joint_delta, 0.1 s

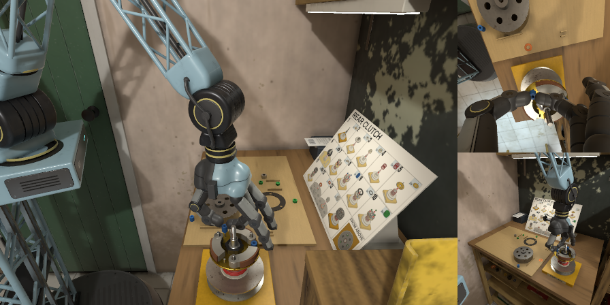R joints 43 28 1 117 0 34 -4, 484 -383 143, 1 0 -100, 78 -62 1, 5, tips 0 -17 158, 30 100 173, 0 12 160, -30 101 173. Torso joints 530. Camera 329 -831 570, 31 83 -46, 93 -37 -4

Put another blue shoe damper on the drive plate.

R500505500501500494500495t500504498i500500500m500495497r500501499
